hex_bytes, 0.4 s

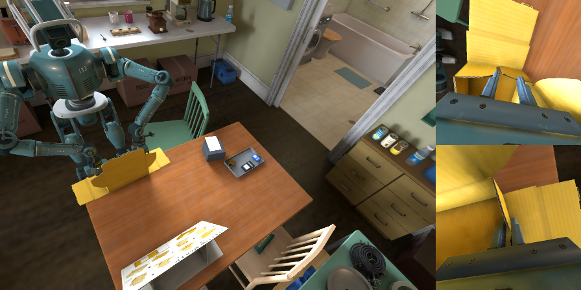R -445 1129 610, 24 92 -32, -80 0 -60, 12. L -259 1073 744, 13 98 -17, 59 -21 -78, 38. Base. Camera 1147, 12 76 64, 99 -16 0

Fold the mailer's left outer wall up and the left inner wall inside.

7F7807809800800800FF480980C7BC7F57FE80DA67800800800
